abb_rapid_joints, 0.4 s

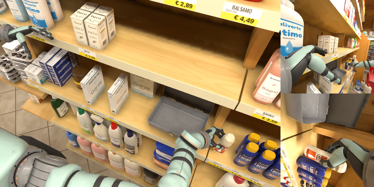R joints 27 98 -50 92 31 -43 44, 457 -678 123, 13 -80 -58, 99 13 4, 23, tips 13 20 105, 18 55 105, 4 56 105. L joints 60 63 -21 126 -96 46 -130, 363 41 424, -20 -87 -45, -83 39 -39, 81, tips 13 10 103, 18 -89 104, 3 -89 105. Torso joints 373. Camera -47 -558 948, 56 27 -79, 44 -90 0
T_ROB_R: MoveAbsJ [27.4,98.1,-50.4,91.6,30.8,-42.5,43.8], vmax, fine, tool0;
T_ROB_R: g_MoveTo 22.7;
T_ROB_R: Set_thumb [12.6,20.4,104.6];
T_ROB_R: Set_index [18.4,55.5,105.4];
T_ROB_R: Set_middle [4.0,55.8,105.2];
T_ROB_L: MoveAbsJ [60.0,62.6,-21.0,126.3,-96.4,46.2,-130.3], vmax, fine, tool0;
T_ROB_L: g_MoveTo 80.6;
T_ROB_L: Set_thumb [12.7,10.3,103.3];
T_ROB_L: Set_index [17.8,-89.0,104.3];
T_ROB_L: Set_middle [3.4,-89.4,105.3];
Set_torso [373.1];

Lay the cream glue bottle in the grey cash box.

T_ROB_R: MoveAbsJ [31.1,101.4,-49.3,93.3,50.2,-42.1,43.1], vmax, fine, tool0;
T_ROB_R: g_MoveTo 8.1;
T_ROB_R: Set_thumb [14.7,40.8,98.8];
T_ROB_R: Set_index [17.3,41.3,100.6];
T_ROB_R: Set_middle [3.6,49.8,103.0];
